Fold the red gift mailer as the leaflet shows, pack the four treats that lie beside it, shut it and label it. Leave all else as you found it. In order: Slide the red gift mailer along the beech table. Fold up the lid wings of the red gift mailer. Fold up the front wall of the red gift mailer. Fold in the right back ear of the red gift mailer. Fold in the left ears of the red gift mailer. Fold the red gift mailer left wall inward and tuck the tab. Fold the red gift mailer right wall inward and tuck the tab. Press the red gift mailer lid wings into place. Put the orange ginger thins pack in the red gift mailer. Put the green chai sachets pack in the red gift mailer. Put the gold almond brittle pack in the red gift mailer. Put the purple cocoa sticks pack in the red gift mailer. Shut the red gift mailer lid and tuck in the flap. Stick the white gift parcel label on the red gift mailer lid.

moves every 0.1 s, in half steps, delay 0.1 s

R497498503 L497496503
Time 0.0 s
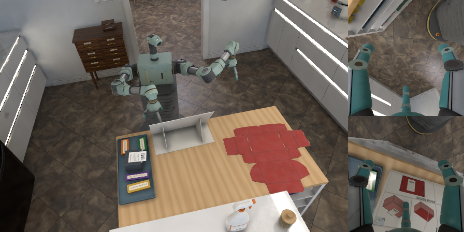C547 R444812544500600500600500502142t500418647i571541647m429541647e382765576 L588798637500600500400500498142t500582647i571459647m429459647e541762593

hold
hold
hold
L499498501
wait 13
R498496509498500496500 Lt500499500i499501500m501500500
R495490541497506479500 Lt500491500i492505500m508505500
R496480577495512458500 Lt500488500i490506500m510506500
R506466590492516442500 L496494502t500489500i490506500m510506500
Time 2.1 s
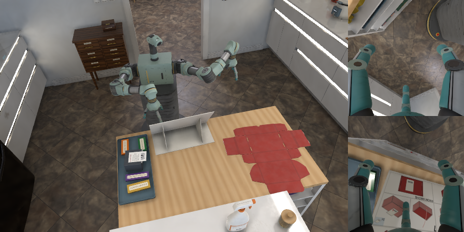C547 R445811547506600499600494501142t500418647i571541647m429541647e380766576 L588798637500600500400500498137t500577647i566462647m434462647e541762593

R519450581493518435500 L495494503t500492500i491505500m509505500
R542432553494518434500 Lt500494500i490505500m510506500
R558422528494518434500 Lt500495500i490505500m510506500
R570414511493518432500 Lt500495500i490506500m510505500
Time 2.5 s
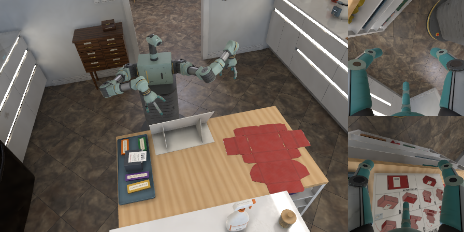C547 R450803559540591492591460492142t500418647i571541647m429541647e362771577 L587797637500600500400500498111t500565647i554469647m446469647e540762593

R573414505493518432500e491554492 Lt500493500i490506500m510506500
R573412505493518432500e502560489 Lt500492500i490506500m510506500
R571412507493518432500e512562487 Lt500492500i490506498m510506498
R574412507493518432500e520560486 Lt500492500i491505495m509505495
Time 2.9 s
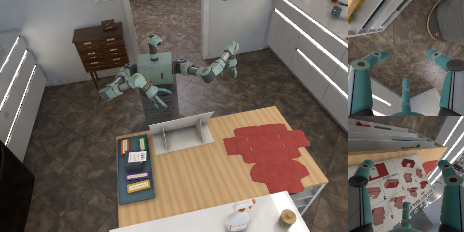C547 R463789559570570483568429485142t500418647i571541647m429541647e360778577 L588797637500600500400500498087t500557647i542475647m458476647e541762593

R574412507493516432500 Lt500491500i496503498m504502498
R577414507493516432500 Lt500491500i497502497m503502497
R571418507492516437500 Lt500489495
R550440507494512452500 Lt500494499i490505496m510506496
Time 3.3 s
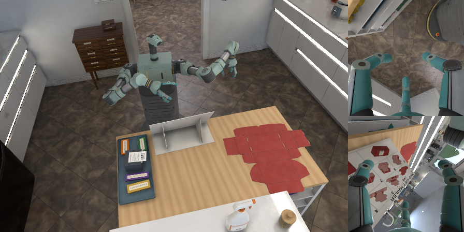C547 R476774559588539473535408483142t500418647i571541647m429541647e364786574 L588797637500600500400500498069t500546647i535480643m465480643e541762593

R524466506 Lt500498498i500500499m500500499
Lt500495500i495503499m505502499
Lt500488497i490506497m510506497
Lt500499498i503498501m497498501
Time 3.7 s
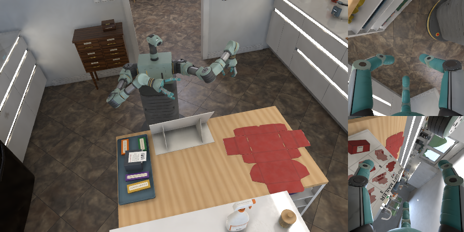C547 R481768560592524469520403484142t500418647i571541647m429541647e369792573 L588797637500600500400500498057t500539644i530482641m469482641e540762593

Lt500503498
R500498503 Lt500506499
hold
L496494504
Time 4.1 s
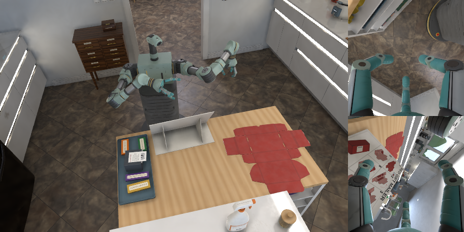C547 R482768560592524469519403484142t500418647i571541647m429541647e369793573 L588797637500600500400500498062t500539642i533481642m467481642e540762593

hold
hold
hold
hold
B500501500
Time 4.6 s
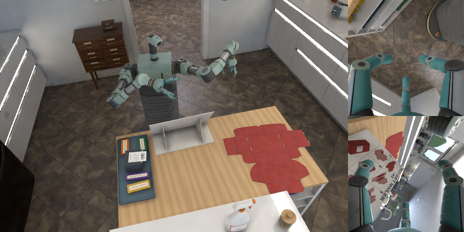C547 R482768560592524469520403484142t500418647i571541647m429541647e370793573 L588797637500600500400500498063t500540642i534480642m466480642e540762593

B501504501
B502510501
B503516502
B503521503
